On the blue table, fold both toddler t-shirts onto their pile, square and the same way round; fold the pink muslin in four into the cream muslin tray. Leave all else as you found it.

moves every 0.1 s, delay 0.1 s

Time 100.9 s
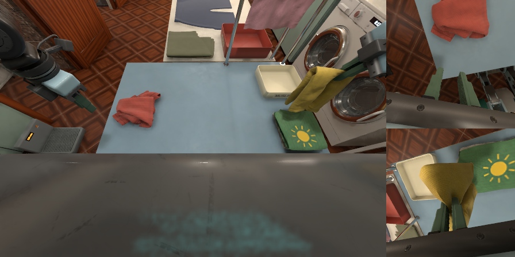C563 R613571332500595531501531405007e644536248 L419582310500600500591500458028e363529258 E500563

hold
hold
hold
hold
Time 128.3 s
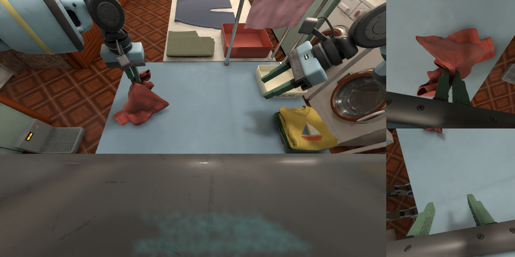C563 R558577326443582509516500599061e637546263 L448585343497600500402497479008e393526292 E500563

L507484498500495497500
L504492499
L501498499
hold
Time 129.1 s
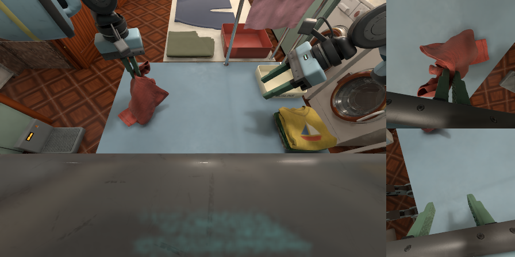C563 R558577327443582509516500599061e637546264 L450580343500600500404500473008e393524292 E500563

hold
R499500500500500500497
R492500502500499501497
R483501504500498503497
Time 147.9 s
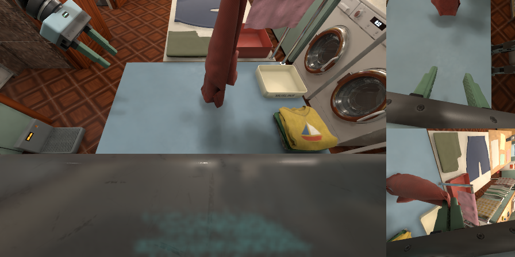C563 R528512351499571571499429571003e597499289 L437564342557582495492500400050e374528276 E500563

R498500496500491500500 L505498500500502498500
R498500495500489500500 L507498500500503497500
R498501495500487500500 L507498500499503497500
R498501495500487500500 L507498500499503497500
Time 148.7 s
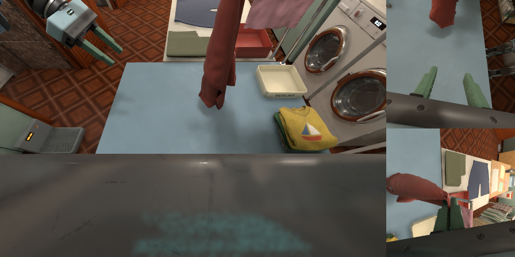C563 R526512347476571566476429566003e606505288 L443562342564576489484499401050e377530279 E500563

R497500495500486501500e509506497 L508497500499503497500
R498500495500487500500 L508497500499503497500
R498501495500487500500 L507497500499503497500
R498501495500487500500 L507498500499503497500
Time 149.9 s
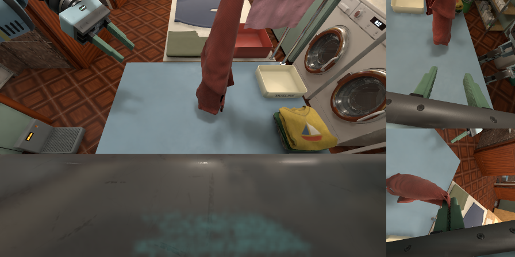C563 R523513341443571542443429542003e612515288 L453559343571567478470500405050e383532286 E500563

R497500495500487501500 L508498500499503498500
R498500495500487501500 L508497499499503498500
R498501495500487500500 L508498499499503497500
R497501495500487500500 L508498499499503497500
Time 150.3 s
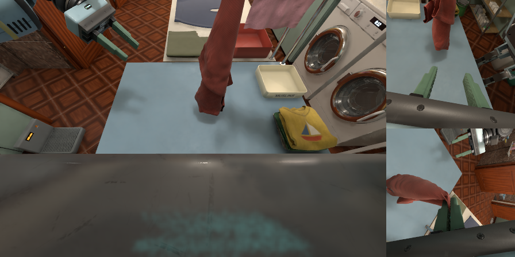C563 R522513339436570530437429530003e611517289 L456558342572564473466499406050e386532288 E500563

R497500495500487500500 L508498499499503497500
R498501495500487500500 L509498499499503497500
R498500495500487500500 L509498499499503498500
R497501495500487500500 L508497499499502498500
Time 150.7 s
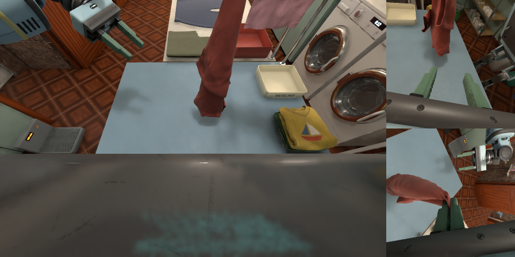C563 R521513337432570519432429519003e610519291 L459557342574560470462500408050e388533290 E500563

R497500495500487500500 L508497499498502497500
R498500495500487500500e493502505 L508497498498503497500
R498501495500487500500e492499505 L509498498499503497500
R498501495500487500500 L509498498499503497500
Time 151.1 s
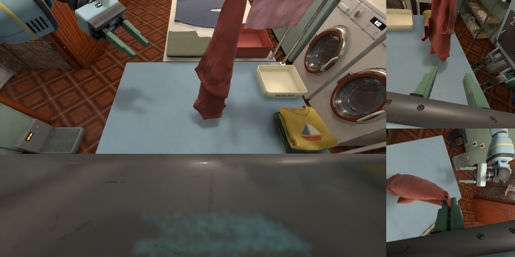C563 R520514334429571504429429504003e606521294 L463556341575556465458499409050e391534292 E500563

R498500495500487500500 L509497498499503497500e507507506
R497501496500487500500 L509499498499503498500e507510506
R497500495500487500500 L508498499499503498500
R497499495500488500500 L508496499499503497500
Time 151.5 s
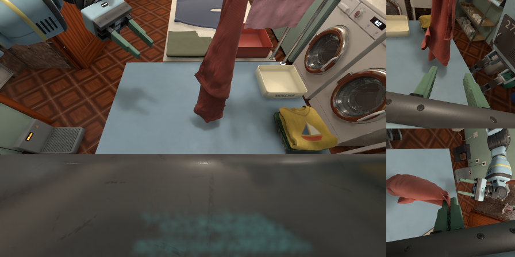C563 R519514332430571491430429490003e601521296 L467555341575553461454500411050e394536294 E500563

R499501496500490500500 L507498498499502497500
R499501497500492500500 L506499498499501498500
L503499499
hold
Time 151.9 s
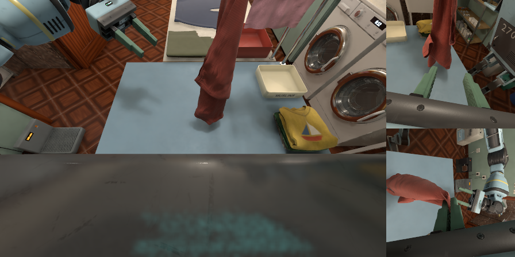C563 R518514331432571481432429481003e598522298 L470554340576550458451500413050e395537295 E500563

hold
hold
hold
hold
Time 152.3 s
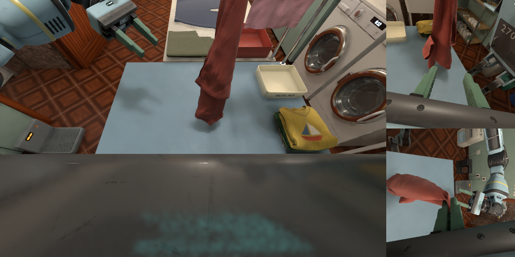C563 R518514331432571481432429481003e598522298 L470554340576550458451500413050e395537295 E500563

hold
hold
hold
hold
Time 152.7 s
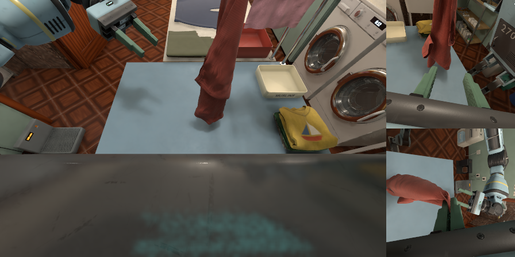C563 R518514331432571481432429481003e598522298 L470554340576550458451500413050e395537295 E500563

hold
hold
hold
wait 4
L505501498
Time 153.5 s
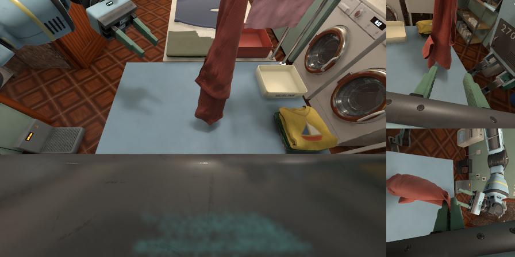C563 R518514331432571481432429481003e598522298 L470554340576550458451500413050e395537295 E500563

L510502495500501500496
L516503491
L520503489500500499495
L522504487
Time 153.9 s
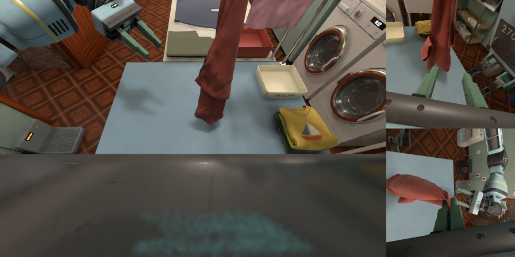C563 R518514331432571481432429481003e598522298 L474555338575550457451500413046e396538295 E500563

L522504488499500499497
L522503488499500499500
L522503488500500499497
L522504488500500499500
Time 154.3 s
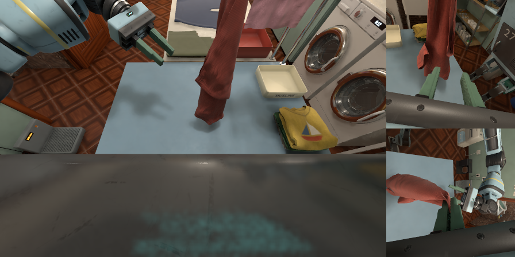C563 R518514331432571481432429481003e598522298 L483556333576549457451500413039e397540296 E500563

L522504488499500499497
L522503488
L521503488e505501502
L517503490500500499500e504499502
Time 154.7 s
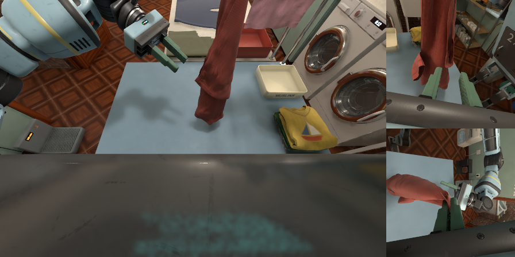C563 R518514331432571481432429481003e598522298 L493558328576548457451500413033e399542297 E500563

L512503493
L506502497
R500499500 L502500499
hold
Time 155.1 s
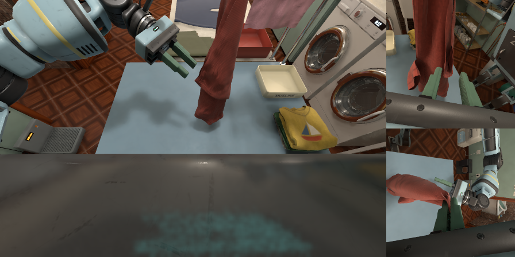C563 R518514331432571481432429481003e598522298 L499559325577547457451500413033e400542298 E500563

hold
L504501500
L508503501
L511505500
L512507497
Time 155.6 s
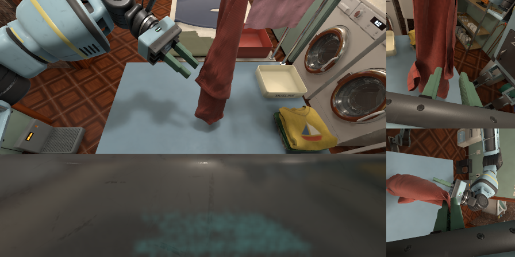C563 R518514331432571481432429481003e598522298 L501560325577547457451500413033e402543299 E500563

L513508494
L514508492
L513508491
L512508491
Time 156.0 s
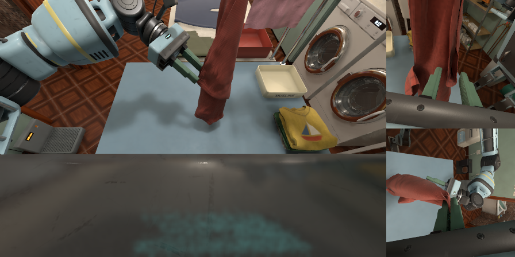C563 R518514331432571481432429481003e598522298 L507563323577547457451500413033e405545300 E500563

L509506493500500500497e502500501
L506504495500500500508
L503502498500500500490
hold
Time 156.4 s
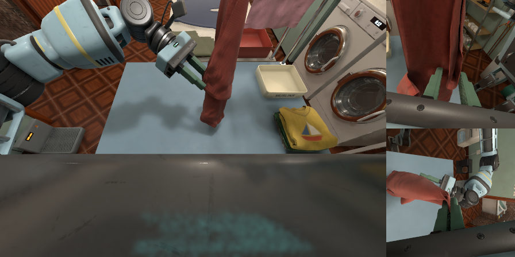C563 R518514331432571481432429481003e598522298 L510565320577547457451500413031e405545300 E500563

L500500500500500500503
L500500500500500500497
hold
L500500500500500500490
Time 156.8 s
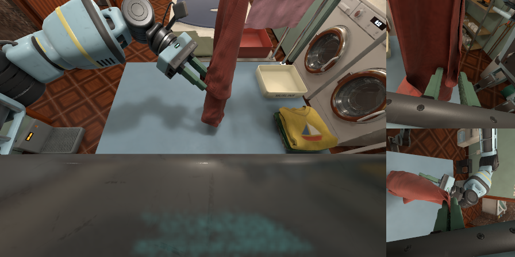C563 R518514331432571481432429481003e598522298 L510566320577547457451500413024e406545300 E500563

hold
L500500500500500500490
L500500500500500500490
L500500500500500500491
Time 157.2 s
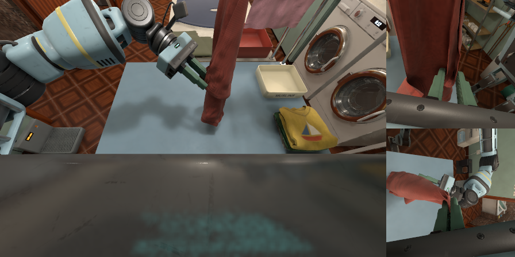C563 R518514331432571481432429481003e598522298 L510566320577547457451500413019e406545300 E500563

L500500500500500500494
L500500500500500500495
hold
hold
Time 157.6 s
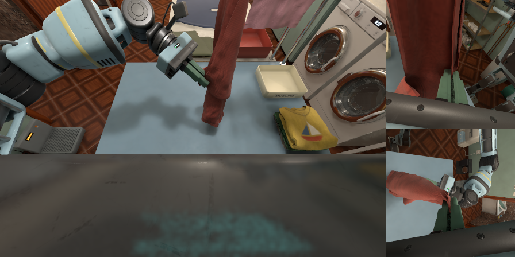C563 R518514331432571481432429481003e598522298 L510566320577547457451500413003e406545300 E500563

hold
hold
hold
hold
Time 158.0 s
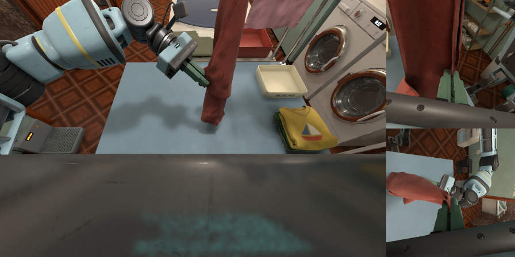C563 R518514331432571481432429481003e598522298 L510566320577547457451500413003e406545300 E500563

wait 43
R501501501500502500500 L496499502501499500500
R502501502500505500500 L491498504503497501500
R504502503500509500500e512500494 L486497506506496502500
R505502504500512500500e515498492 L483496507507496503500
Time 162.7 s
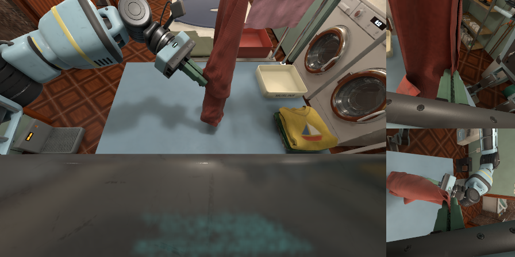C563 R518514331431571485431429484003e601522297 L508565321577549460453502412003e402544298 E500563

R506502505500513500500 L482495508507496504500
R506503505500513500500 L483495509507495504500
R505503505500513500500 L484494509507495503500
R505503506500513500500 L484494509507496503500
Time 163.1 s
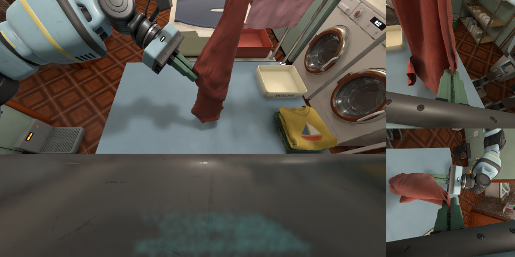C563 R521516334429571498429429498003e607522294 L500563325577557471459510409003e396539295 E500563

R505502506500513500500 L484493508508496504500e489486493
R504502505500513500500 L486492509508495504500e487484491
R504502505500513500500 L486492509508494504500
R504502506500513500500 L487492509507494505500
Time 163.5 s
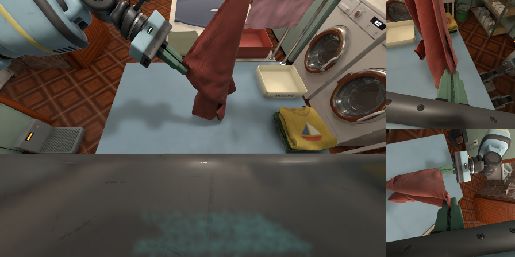C563 R523517336430571512430429512003e611522291 L494560328575564483465518408003e391534292 E500563

R504501506500513500500 L487491509507494506500
R504501506500513500500 L488490509508494506500
R504502506500513500500e507495494 L488489509508494506500
R504502506500513500500e506494494 L488488509507494506500
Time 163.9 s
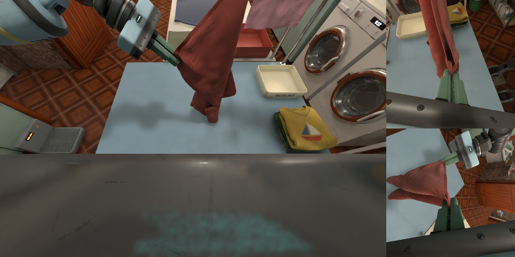C563 R524517339434570525434429525003e614521288 L488556332570571498471525408003e388527289 E500563

R504501506500513500500e504495495 L488487510507493506500
R504501506500513500500e502494496 L489487510508493506500
R503502507500513500500e503495496 L490488509508494506500
R503502507500513500500 L490487509508494506500
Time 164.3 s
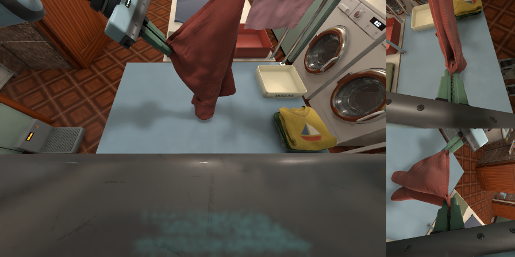C563 R526518341439570536439429535003e615519287 L484551336564576511477532408003e387523287 E500563

R503500506500513500500 L491484510508493505500
R503503507500513499500 L491488510507493506500
R502501507500513500500 L492487510507494506500
R501501507500513500500 L493487510508494506500e502483495
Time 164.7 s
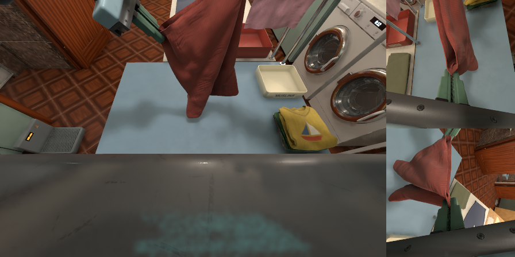C563 R527519344448571548448429548003e615516286 L479545340555579527483542411003e386515285 E500563

R502502508500513500500 L494487510508493506500
R502501508500513500500 L494487510507492506500
R502502508500513500500 L494488511506492506500
R501502508500513499500 L494488511506492506500
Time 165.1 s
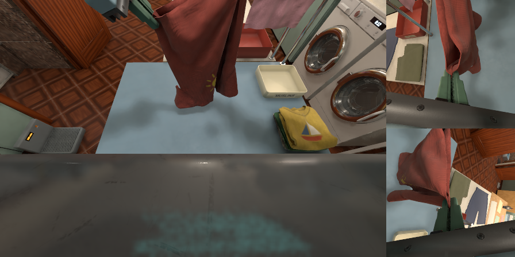C563 R528519347458571557458429557003e613514287 L476539345544580540488550414003e388509283 E500563

R501501509500513499500 L495488511506492506500
R501501509500514500500 L495487511506492506500
R501501509501513500500 L495487511506492506500
R501502510501513500500e490491503 L496487511506492506500
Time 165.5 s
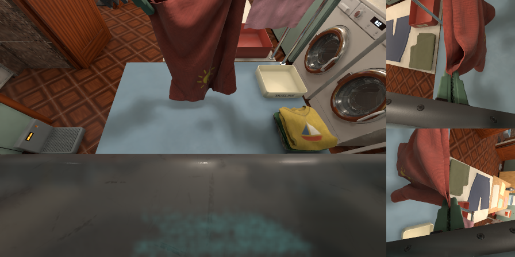C563 R528520351470571564470429564003e609511289 L474534349531580552494556418003e392503283 E500563

R501501510500513500500 L496487511506492506500
R501501509500513500500 L496487511506492506500
R500502510500513500500 L496487512506492506500
R500502511500513500500 L497487512506492506500
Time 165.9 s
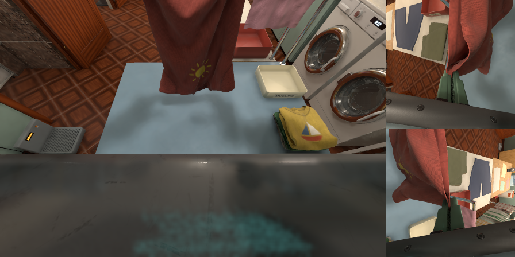C563 R529521355482571569483429568003e604508290 L472528354517577561498563422003e398498284 E500563

R500501510500513500500 L498487512506492506500e516485500
R501501510500513500500 L498488511506492506500
R500501508501510500500 L499489509505494505500
R500502506500507500500 L499493507504496504500
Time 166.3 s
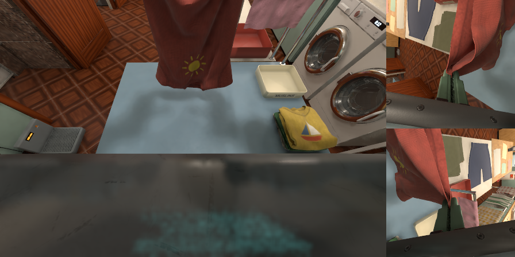C563 R529522360495571571496429571003e598506293 L471523359503572569501569428003e404493284 E500563

R500500503500504500500
hold
R500500500
hold
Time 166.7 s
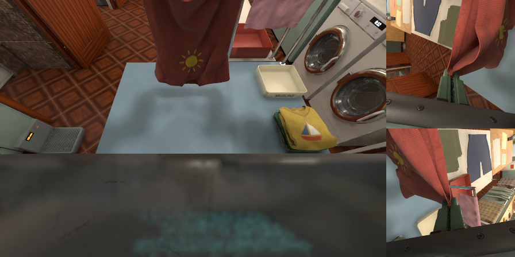C563 R529522361499571571499429571003e597506293 L471522360499571571501571429003e405492284 E500563

hold
hold
hold
hold
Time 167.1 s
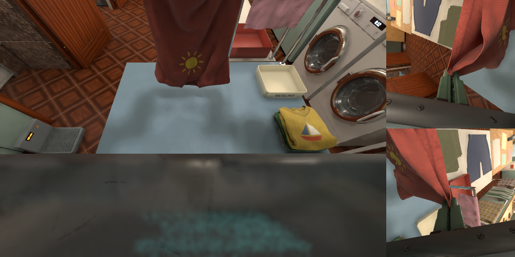C563 R529522361499571571499429571003e597506293 L471522360499571571501571429003e405492284 E500563

hold
hold
hold
R501500506 L499500506501500500500
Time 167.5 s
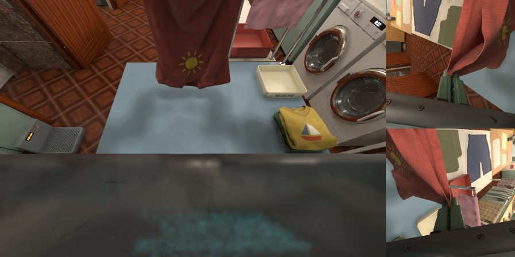C563 R529522361499571571499429571003e597506293 L471522360499571571501571429003e405492284 E500563

R503500513501500500500 L497500513
R504501521502500500500 L496501521502499500500
R505501526503500500500 L495501526503500500500
R505501529504500500500 L495502529504500500500
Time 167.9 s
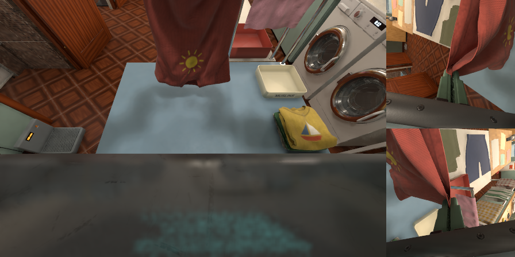C563 R530522368499569572499428569003e595508295 L470522367499569572501572431003e406495287 E500563

R504502529504500500500e494503504 L496501529504500500500e508505507
R503502528504500500500 L497502528503500500500
R502501527504500501500 L498501527503500500500
R501503528503500500500 L499503528504500500500
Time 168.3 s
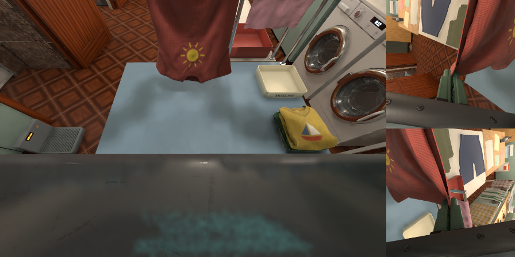C563 R532522380499565576499424565003e592509297 L468523379499566575501575434003e410497290 E500563

R500504528503501500500 L500504529504500500500
R500505528504501500500 L500505528504500500500
R499506528505500500500 L500506527504500500500
R499507528504500500500 L500507527504500500500e513508508
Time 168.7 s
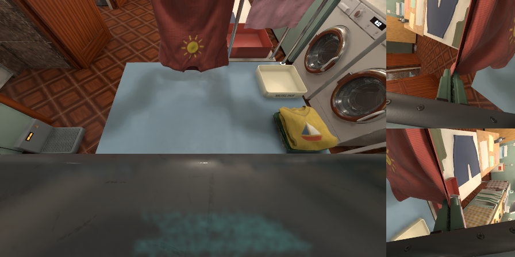C563 R532524392500562579499421562003e586512300 L467525391499562579501579438003e415502295 E500563

R499509526504500501500 L500507527504500500500
R500507521 L500507522503500500500
R501505516502500500500 L500505515502500500500
R500501508 L500502507
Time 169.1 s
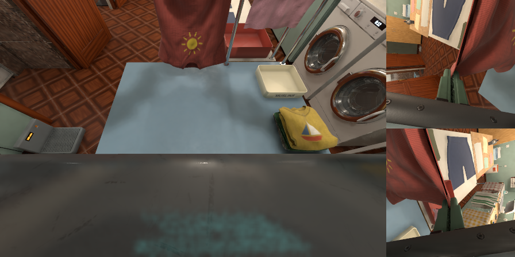C563 R532527401499559581500419559003e582515302 L467527401499558581501581442003e420505297 E500563

R499500502501500500500 L500500502
hold
hold
hold
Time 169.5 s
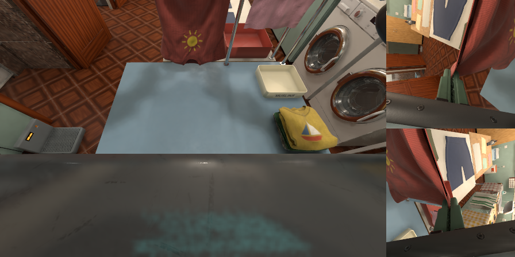C563 R532528404499557582500418557003e581516302 L467528403499558582501582442003e421506298 E500563

hold
hold
hold
hold
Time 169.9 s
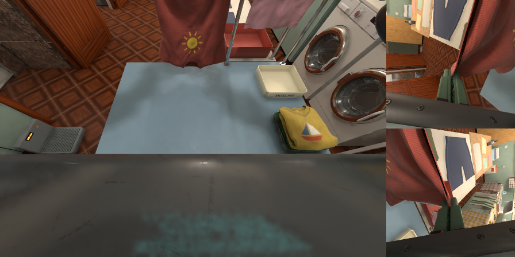C563 R532528404499558582500418558003e581516302 L467528403499558582501582442003e421506298 E500563

hold
hold
hold
hold
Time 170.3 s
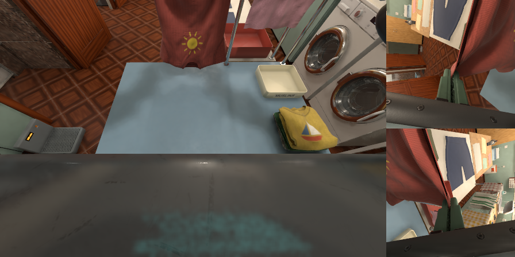C563 R532528404499558582500418558003e581516302 L467528403499558582501582442003e421506298 E500563

hold
hold
hold
hold
